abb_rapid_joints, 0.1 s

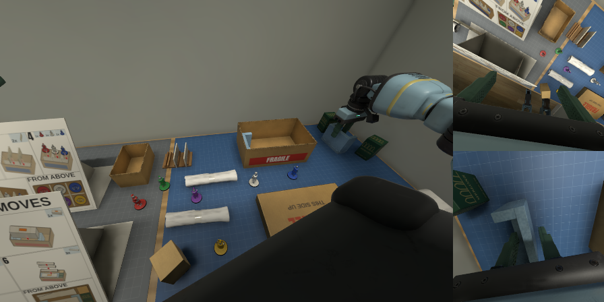R joints 119 77 -104 56 -83 82 -11, 434 -711 77, 0 0 -100, 18 98 0, 36. L joints 149 32 -89 73 -67 115 -134, 517 223 427, 0 0 -100, 0 -100 0, 110. Torso joints 418. Base. Head -26 46. Camera 181 -35 505, 63 -30 -72, -44 -90 0
T_ROB_R: MoveAbsJ [118.7,77.2,-103.9,56.0,-83.5,81.7,-11.4], vmax, fine, tool0;
T_ROB_R: g_MoveTo 36.1;
T_ROB_L: MoveAbsJ [149.0,31.9,-89.4,73.0,-66.6,115.0,-133.5], vmax, fine, tool0;
T_ROB_L: g_MoveTo 110.0;
Set_torso [418.0];
Set_base [0.0,0.0,0.0];
Set_head [-25.9,45.8];

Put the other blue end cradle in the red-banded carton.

T_ROB_R: MoveAbsJ [118.6,76.9,-103.9,55.5,-83.4,81.7,-11.6], vmax, fine, tool0;
T_ROB_R: g_MoveTo 30.1;
Set_base [-0.2,0.0,0.0];
